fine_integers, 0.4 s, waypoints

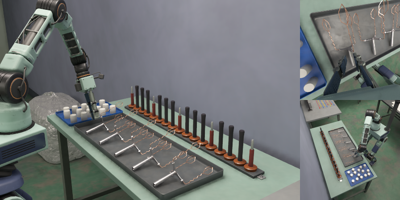R 500 137 85, -1 -34 -94, -29 -90 33, 28. Base. Camera -505 -1156 696, 70 64 -32, 67 -74 -2
50043,13707,8476,27618,-4075,648,2767,0,0,0

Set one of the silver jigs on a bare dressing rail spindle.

49941,11966,3820,27636,-4087,646,2767,-1,5,0
